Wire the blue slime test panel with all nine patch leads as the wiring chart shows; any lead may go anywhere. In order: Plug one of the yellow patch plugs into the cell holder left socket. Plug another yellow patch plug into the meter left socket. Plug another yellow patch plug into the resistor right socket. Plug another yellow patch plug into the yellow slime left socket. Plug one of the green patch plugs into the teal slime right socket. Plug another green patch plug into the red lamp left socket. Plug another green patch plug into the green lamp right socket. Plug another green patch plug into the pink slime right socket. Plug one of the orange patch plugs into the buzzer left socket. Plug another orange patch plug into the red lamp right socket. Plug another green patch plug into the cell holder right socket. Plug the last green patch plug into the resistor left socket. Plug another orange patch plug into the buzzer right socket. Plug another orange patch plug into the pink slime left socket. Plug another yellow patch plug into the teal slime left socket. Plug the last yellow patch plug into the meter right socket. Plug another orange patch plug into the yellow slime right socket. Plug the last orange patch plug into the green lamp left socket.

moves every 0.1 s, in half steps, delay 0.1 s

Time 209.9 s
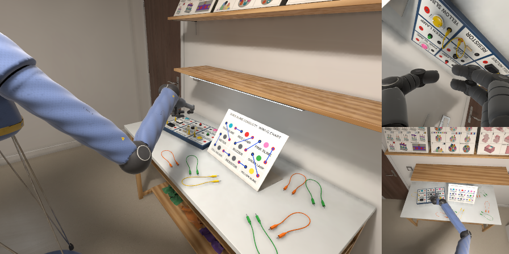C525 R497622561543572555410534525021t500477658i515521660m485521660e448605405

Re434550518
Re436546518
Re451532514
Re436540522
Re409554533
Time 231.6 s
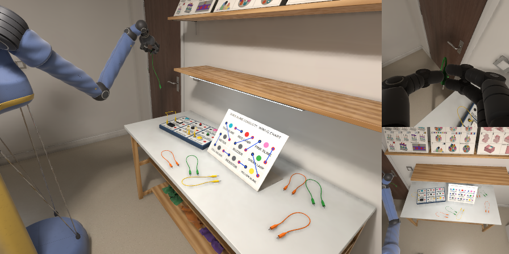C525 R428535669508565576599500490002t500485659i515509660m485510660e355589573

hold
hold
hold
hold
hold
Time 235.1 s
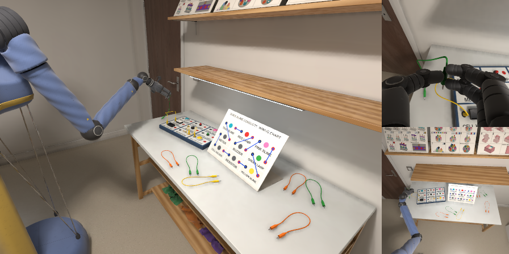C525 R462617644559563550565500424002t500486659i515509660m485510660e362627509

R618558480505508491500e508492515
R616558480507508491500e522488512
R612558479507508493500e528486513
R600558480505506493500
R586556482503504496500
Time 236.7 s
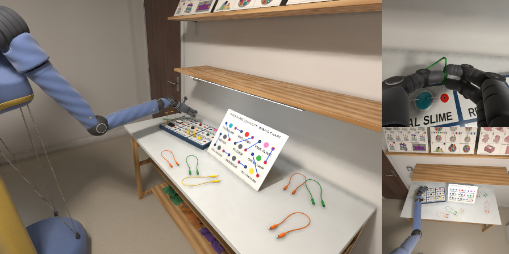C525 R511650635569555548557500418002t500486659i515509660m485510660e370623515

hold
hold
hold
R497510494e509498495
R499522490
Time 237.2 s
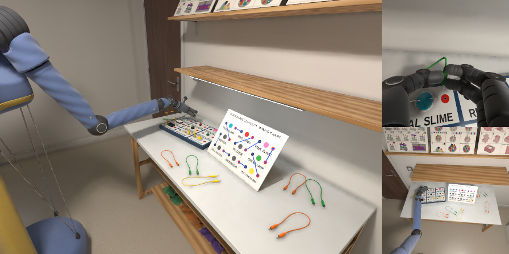C525 R511650635569555548557500418002t500486659i515509660m485510660e370623514

R498530486
R499528488
R497520492
R495512495
R491508495
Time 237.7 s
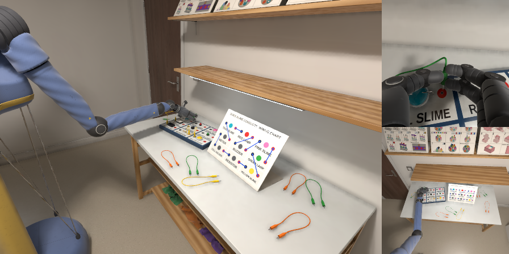C525 R511658633569555548557500418002t500486659i515509660m485510660e369624513

R489508495
R489506495
R489506493
R491504495
R493500495500500498500
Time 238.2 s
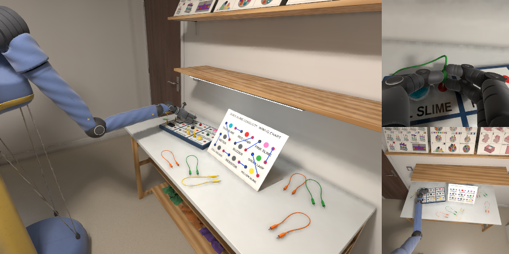C525 R510660632569554548557500418003t500485659i515510660m485510660e368625512

R489500495498500498500
R487498493496500498500
R485498494496500497500
R485498494494500497500i500495498m500494497
R483498492490500501500
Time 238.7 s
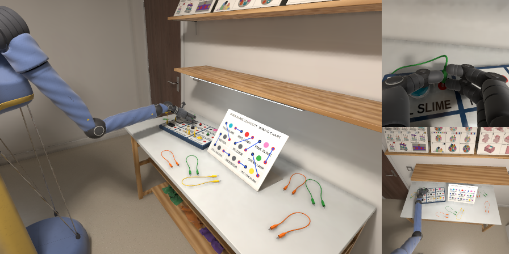C525 R508659631570554546557496418003t500485660i515510660m485510661e367625510

R481498490487500506500
R483498490481502510500
R485498492478502519500
R492496497478504531500
R498492498477504541500
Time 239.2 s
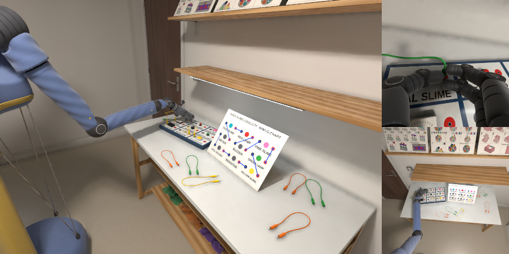C525 R505659629562570535557491418000t500485659i515509660m485505658e371622514

R498492500475504547500
R500494500476504549500
R500496500476502551500
R500500498477500547500
R498506496485500530500
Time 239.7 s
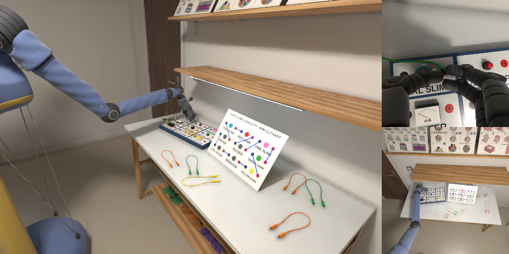C525 R504658629527595517557499418000t500485659i515509658m485505658e387605533

R496512497
R493514495
R495516495
R500516496
R502516498
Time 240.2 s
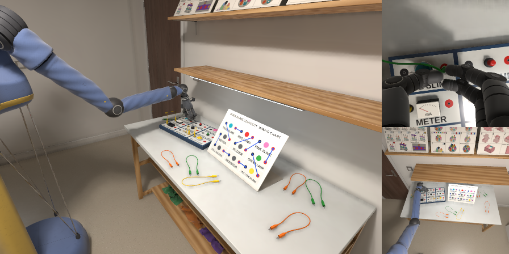C525 R504659628522596515557500418000t500485659i515509657m485505658e389603535

R504510502
R502510502
R500510504
R496512502
hold
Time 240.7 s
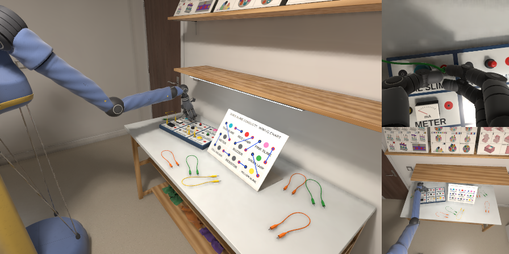C525 R504660628522596515557500418000t500484659i515509657m485505658e389602536

R496512500
hold
hold
R496508498t500503499i500497501
R498504498t500499500i500499500
R498500500t500498500i500501500m500502500
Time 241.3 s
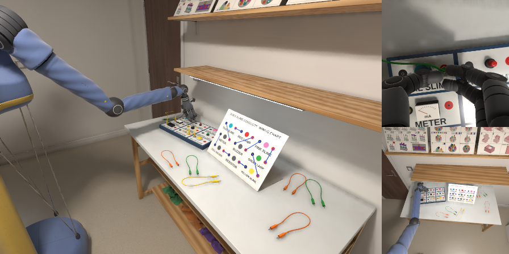C525 R504660628522596515557500418000t500484659i515509657m485505658e389602536

R498498500t500497500i500503500m500503500
R496494500t500496500i500505501m500505500
R496490500500500500500t500493500i500511503m500513501
R494488497t500496499i500513504m500513501
R491482493m500510502
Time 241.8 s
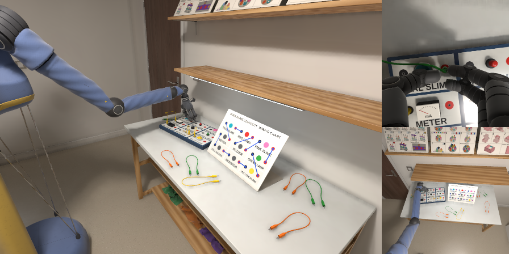C525 R504659629521597515557500418017t500478659i515518658m485515659e389602535

R482470486i500504502m500505501
R474456483i500500501
R457444479503504496500
R441434481507508489500
R422436485512514482500
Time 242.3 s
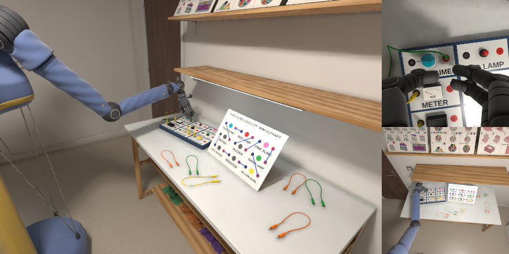C525 R495648624526595517555500416021t500477658i515521660m485520660e383611527

R405442495518520480500
R389456511518528486500
R384470526518530498500
R390484539512530513500
R399496548505530528500
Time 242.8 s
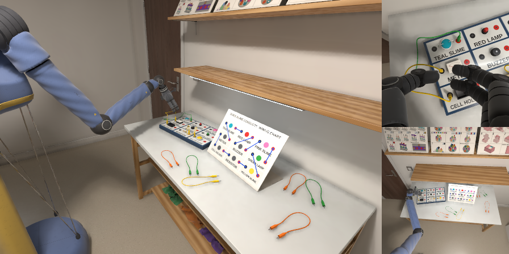C525 R467638629537590523533510406021t500477658i515521660m485520660e375620514

R415510548498528534500e495478561
R431526545492524535500
R448544534486518534500
R461554531482514532500
R471558524481512528500
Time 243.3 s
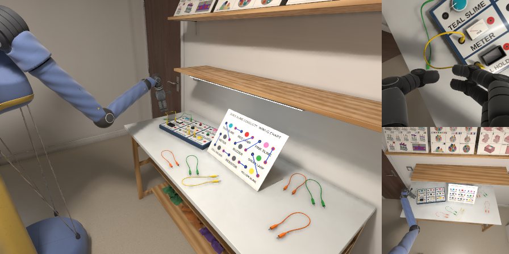C525 R451648639512599509510508401021t500477658i515521660m485520660e375614530

R476548519485510522500
R483534512490506515500
R487520508493504509500
R492506503497502504500
hold
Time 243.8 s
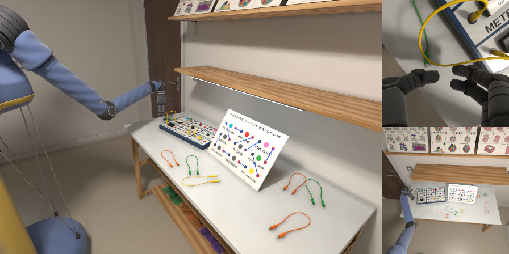C525 R446657643500600499504499400021t500477658i515521660m485520660e375609539

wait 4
R500498498
hold
hold
R498496498
hold
R496496500
R495494511500502500500
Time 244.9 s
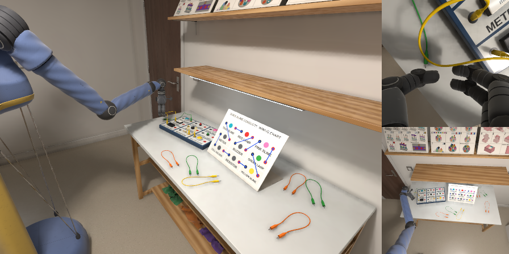C525 R447657643499600499504499400021t500477658i515521660m485520660e375608539

R495492525502506500500
R493488543502510498500
R490488554502512498500
R490488548500510498500
R492490533
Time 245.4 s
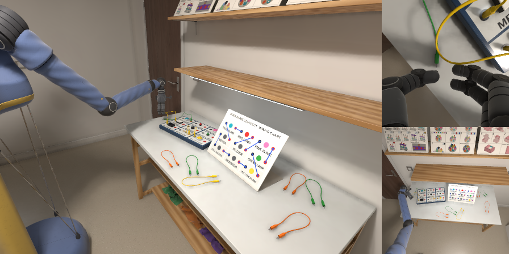C525 R445656653500600500496500400021t500477658i515521660m485520660e374602549

R496490517502502500500
R496494502502502500500
hold
hold
hold
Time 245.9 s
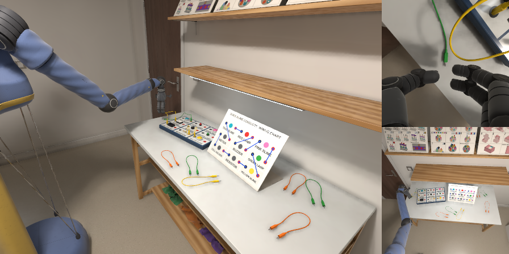C525 R445655656500600500494500400021t500477658i515521660m485520660e374601551

hold
R508512499
R518530498
R524548497500498500500
R526556497
R518546496
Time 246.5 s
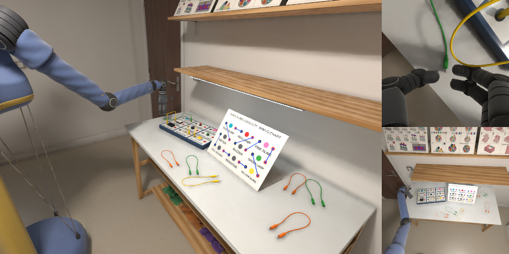C525 R449663656499600500495500400021t500477658i515521660m485520660e373598555

R508528497
R500510498
R498498498502498498500
hold
R498496498
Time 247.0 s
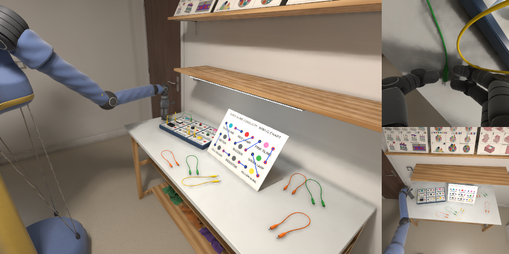C525 R451669656500600500496500400021t500477658i515521660m485520660e372598555

hold
R498500496
R498502496
R498502500
R499500506
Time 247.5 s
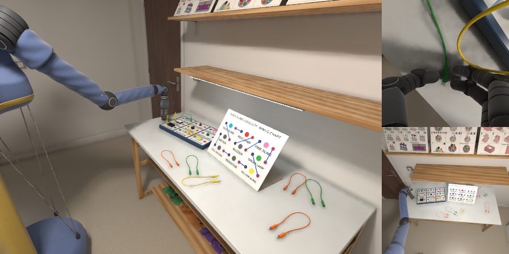C525 R451671656500600500496500400021t500477658i515521660m485520660e372598555

R499500510
R497500510
R497498508500502498500
hold
R498496498500500500500
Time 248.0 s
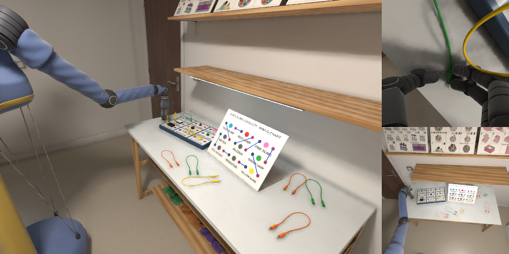C525 R451671659500600500496500400021t500477658i515521660m485520660e372596558

hold
hold
hold
hold
R498496498
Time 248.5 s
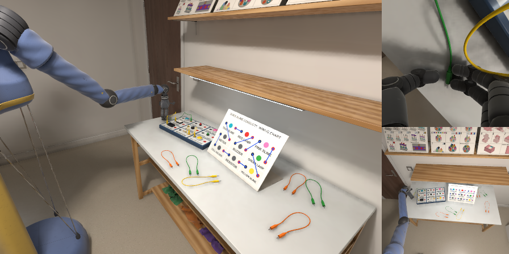C525 R451672659500600500496500400021t500477658i515521660m485520660e372596558

R500500500
R500504500
R498506498
R498504498
R496496498t500500501m500501501
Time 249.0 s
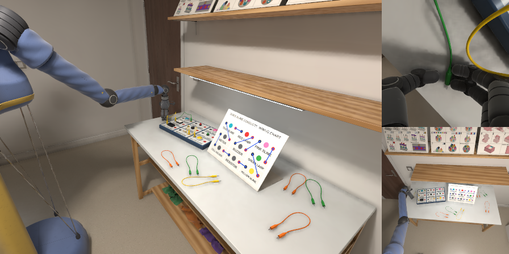C525 R451673659500600500496500400021t500478658i515521659m485520659e372595559

hold
hold
hold
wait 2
R498494498
R500490498
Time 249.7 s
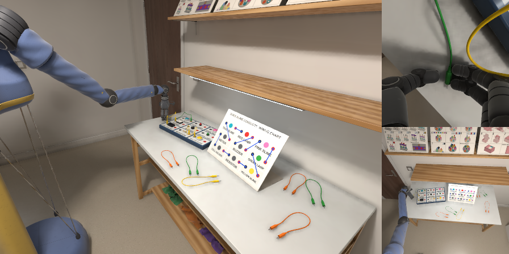C525 R451673659500600500496500400021t500478659i515521660m485521660e372595559

R502492498
R502496498
R500500498
R498500498
hold
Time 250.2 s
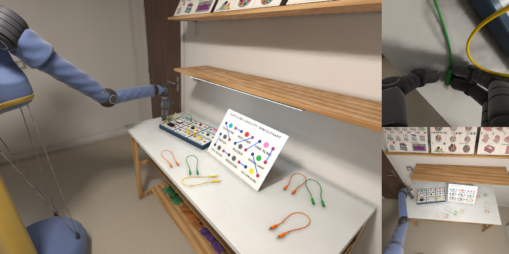C525 R452672659500600500496500400021t500478659i515521660m485521660e372595559

hold
Rt500505500i500495500m500495500
hold
Ri500495500m500495500
Rt500503500i500495500m500495500
Rt500503500i500495500m500495500
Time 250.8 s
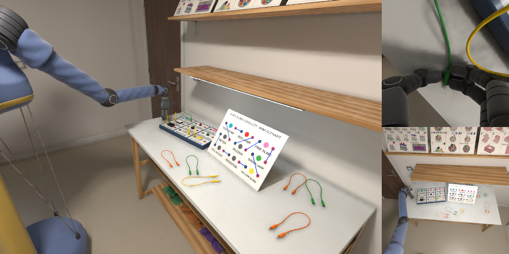C525 R452673659500600500496500400012t500482659i515516660m485516660e372595559

Rt500503500i500495500m500495500
Rt500503500i500495500m500495500
Rt500499500i500499500m500500501
Rt500501499i500499499m500499499
Rt500503498i500497498m500497498
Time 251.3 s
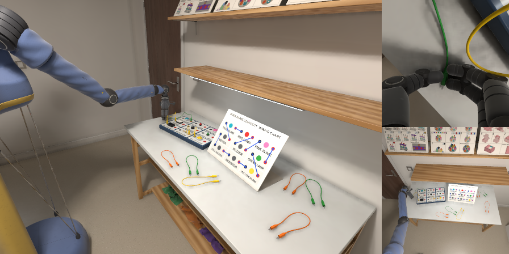C525 R452672659500600500496500400005t500484659i515512660m485512660e372595559

Ri500497499m500497499
R498498498
hold
hold
R498490498
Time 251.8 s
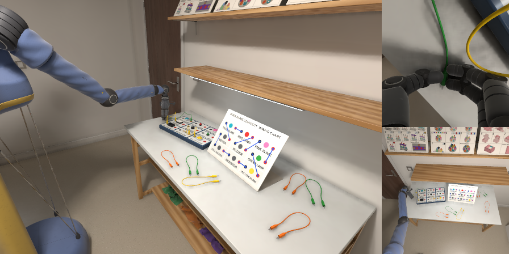C525 R452673659500600500496500400004t500485658i515511660m485511660e372595559

R498482498
R501468494500500496500
R507452489499500492500t500503499i500498499m500497499
R520430481502500484500t500504499
R531416472503500477500t500505498i500497498
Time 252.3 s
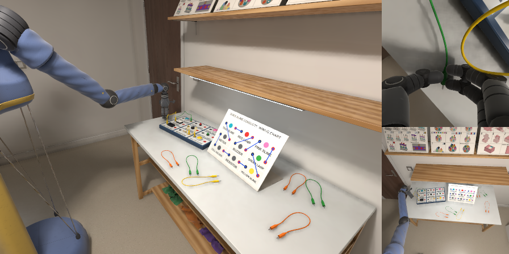C525 R453665658504600500496500400003t500485658i515510660m485511660e374598554

R542402461504500469500i500496498m500496498
R549396454503502461500
R556402449503502459500
R564412448501502460500t500505497
R574432447497504462500
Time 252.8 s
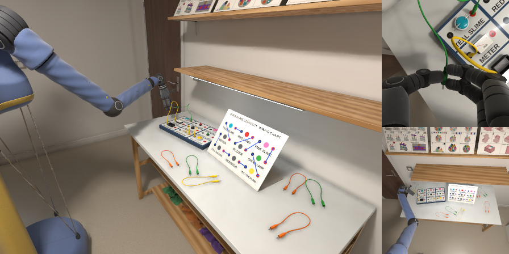C525 R465643648533594503496505400002t500486659i515510660m485510660e387603536

R586456443494506464500
R596480440490508467500
R602498439488508469500e554472461
R602508441491506473500
R598516444491506475500
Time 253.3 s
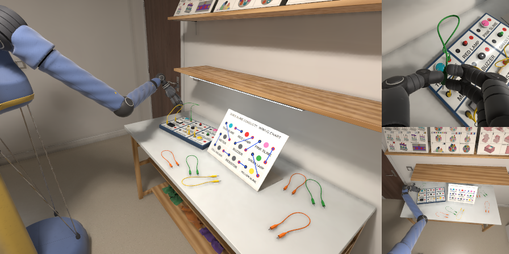C525 R489634633561579495491500400002t500486659i515510660m485510660e409595519

R585526454493504479500
R574536465498500482500
R559548475501498488500
R552554482503496490500e470526506
R543552487
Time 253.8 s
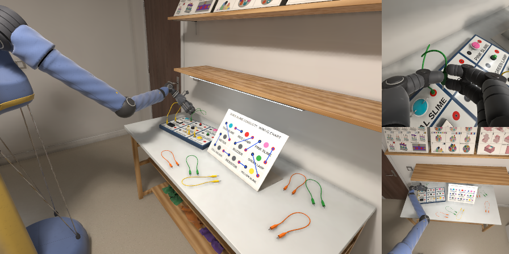C525 R514644621574567489489497401002t500486659i515510660m485510660e409596516

R535544490503496496500
R523532491503496496500
R513520494503496496500
R504508498
hold
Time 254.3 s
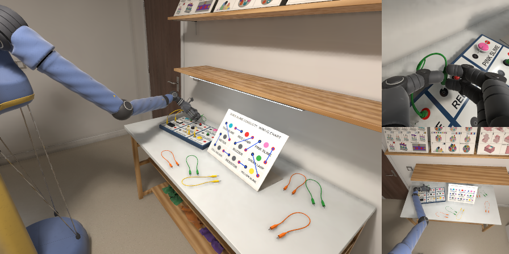C525 R522654619576564493491499400002t500486659i515510660m485510660e406599516

R496496498
hold
hold
hold
R500494498
R500492496
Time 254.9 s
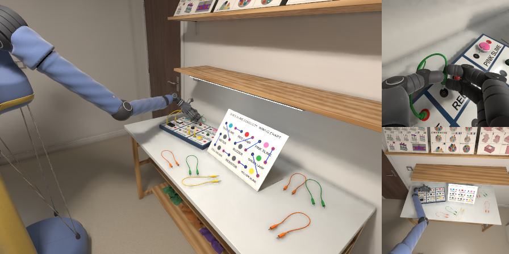C525 R522654619577564493491500400002t500486659i515510660m485510660e405599516

hold
hold
hold
R500510496
R501522494
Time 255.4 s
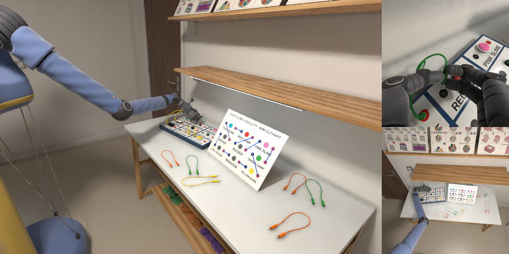C525 R523654619577564493492500400002t500486659i515510660m485510660e405600516

R499522494
R496512497
R492506499
R490504499
R488504499
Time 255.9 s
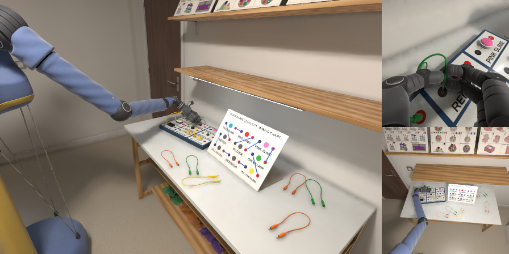C525 R522659618577564493492500400002t500486659i515510660m485510660e403601517

R486508500
R488504501e499498508
R490500501
R488496499498500500500
R486494500496500500500
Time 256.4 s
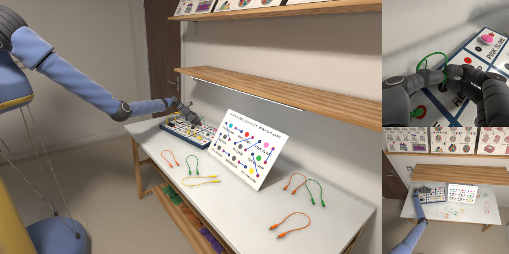C525 R521660619576564493491500400002t500486659i515511660m485510660e403601516

R482492502
R480492502494500501500
R476492503493500507500
R474492503493500513500
R474496501494500521500
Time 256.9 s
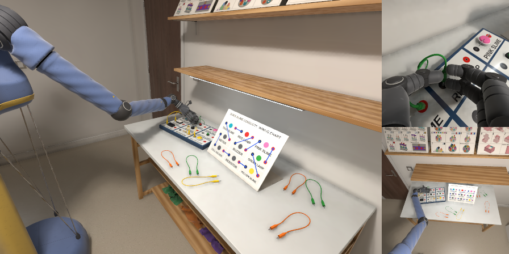C525 R517658619574566490491495401003t500485660i515510659m485509660e404600518

R480496500497500527500
R488494499502502534500
R496494497507504539500
R500494496509502541500t500505497i500497500
R498496496509502541500t500506497
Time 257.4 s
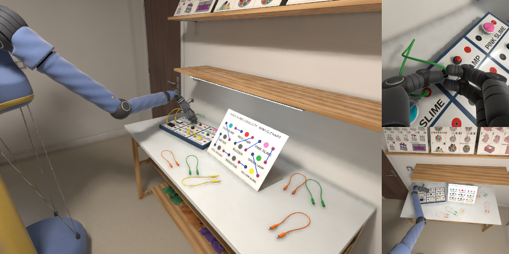C525 R514658620553584491491495401000t500485659i515510658m485507658e400599525

R500498496511502541500i500496500
R500498498510500537500t500504498i500497500m500500501
R498504496505500524500
R494510497
R493514495500500502500t500505497
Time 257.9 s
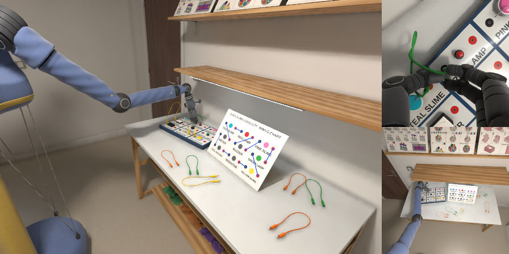C525 R514658620526597498492500400000t500486659i515510658m485507659e400594535

R493516495i500496500m500499499
R497516494t500507496
R501516494
R503516494t500507497
R503516496
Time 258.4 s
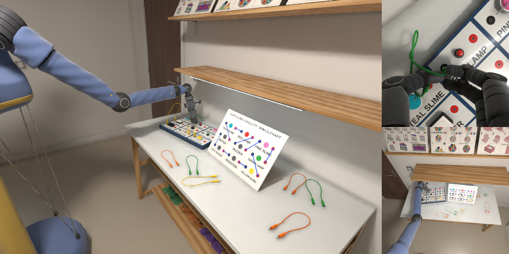C525 R514659620526597499492501400000t500485659i515510657m485506658e399594535

R500516498
hold
R496510497
R496510497
hold
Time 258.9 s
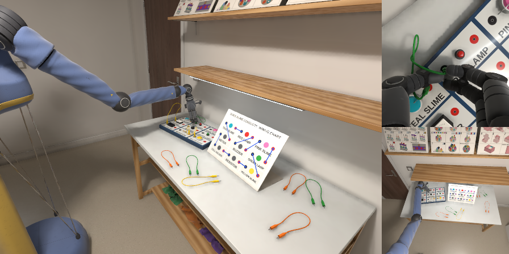C525 R514660620525597498492501400000t500485659i515510657m485506658e399594535

hold
R496506497t500505497i500497501m500501500
R496504497t500500498i500503502m500506501
R496500497t500494499i500509503m500512502
R496498497t500492500i500511503m500514502
R496494497i500512504m500510501
